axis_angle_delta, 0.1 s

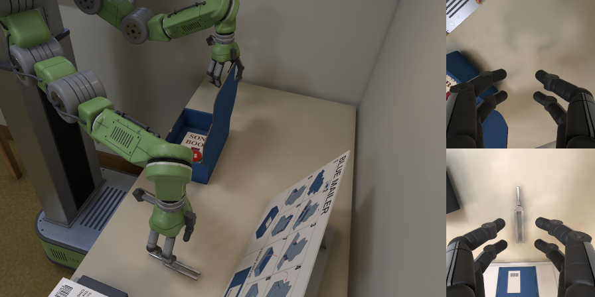R 549 -427 89, -1 1 -100, 14 99 1, 42, tips 18 -29 147, 18 29 147, -18 29 146, -18 -29 147. L 481 200 134, 9 0 -100, 56 83 5, 40, tips 18 28 146, 18 -28 146, -18 -28 146, -18 28 147. Base. Camera 755 -853 802, -18 72 -67, 95 30 6

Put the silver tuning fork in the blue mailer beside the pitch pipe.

right position: 0.6 -0.5 -0.6; rotation: -0.65 -0.75 0.14 1.0; gripper: 4.2; thumb: 0.0 0.0 0.0; index: 0.0 0.0 0.0; middle: 0.0 0.0 0.0; ring: 0.0 0.0 0.0
left position: 0.0 0.0 0.0; gripper: 4.0; thumb: 0.0 0.0 0.0; index: 0.0 0.0 0.0; middle: 0.0 0.0 0.0; ring: 0.0 0.0 0.0
